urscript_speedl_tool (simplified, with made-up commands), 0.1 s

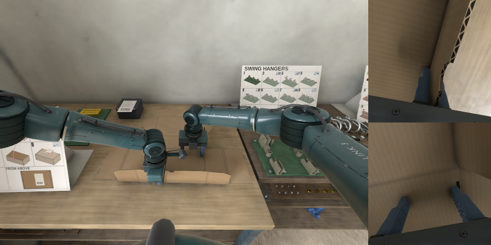R 35 524 429, 0 100 0, 100 0 -2, 70. L -87 523 303, 0 100 2, -2 2 -100, 3. Base. Camera 539, 0 63 78, 100 0 0

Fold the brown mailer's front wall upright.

right: speedl(in_tool([-0.091, 0.038, -0.210, 0.00, 0.00, -0.26]), a=5)
right: rq_move(104)
left: speedl(in_tool([0.000, 0.000, 0.000, 0.00, 0.00, 0.00]), a=5)
left: rq_move(255)
set_base([0.000, 0.000, 0.00])
